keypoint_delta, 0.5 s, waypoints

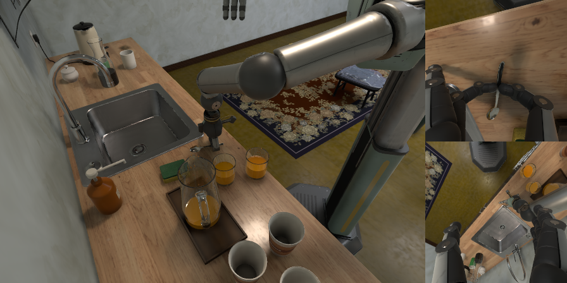R 66 221 816, 0 100 0, -24 0 -97, 126, tips 0 -75 145, 23 74 147, 0 74 147, -23 74 147. L -33 709 721, -3 100 6, 28 7 -96, 1, tips 0 13 128, 23 -95 136, 0 -6 130, -23 -92 137. Camera 716, -3 69 72, 100 5 0

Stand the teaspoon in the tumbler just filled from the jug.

R501500501499500499499499499 L500450501499500503502501495t500497499i500501500m500504498r500499499
